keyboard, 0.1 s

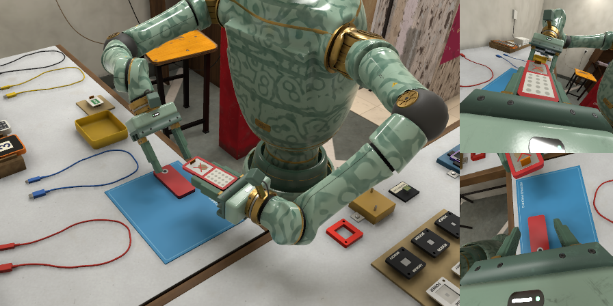R -110 643 824, 44 76 -48, -74 0 -67, 68. L -29 605 731, -78 0 63, 63 -2 78, 48. Base. Camera 717, 2 60 80, 100 -3 0

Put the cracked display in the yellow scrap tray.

R> r19 s7 q2 L> x10
